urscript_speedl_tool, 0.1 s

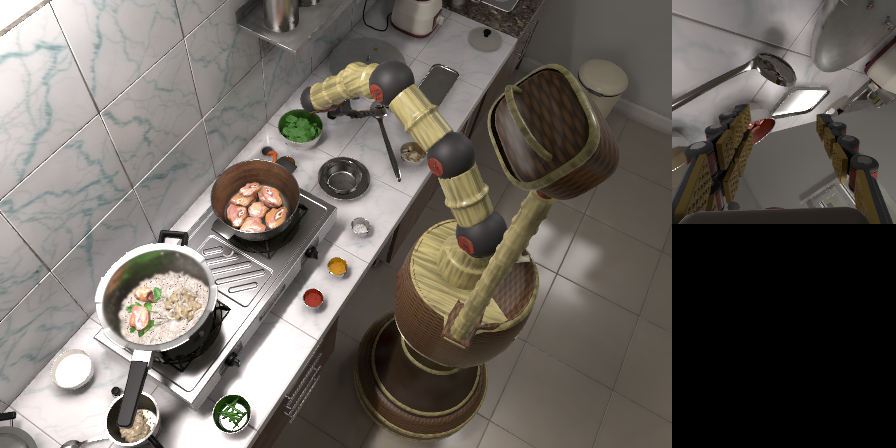R 165 1473 1385, 63 57 52, -21 -53 82, 64. Base. Camera 1618, 4 85 52, 100 -4 0

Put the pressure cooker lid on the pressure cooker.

speedl(in_tool([0.054, 0.147, 0.031, -0.40, 0.07, -1.04]), a=5)
rq_move(132)
set_base([0.000, 0.000, 0.00])
